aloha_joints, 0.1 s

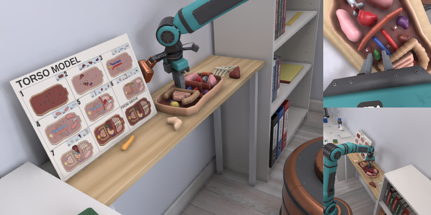R joints -1 8 108 -10 66 -39, 697 -28 799, -3 -16 -99, -70 71 -9, 27. Camera 411 1032 1292, 29 -83 -47, -96 -26 -13
[-0.012, 0.139, 1.886, -0.177, 1.153, -0.688, 0.24]

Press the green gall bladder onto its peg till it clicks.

[0.037, 0.121, 1.883, -0.036, 1.134, -0.795, 0.24]
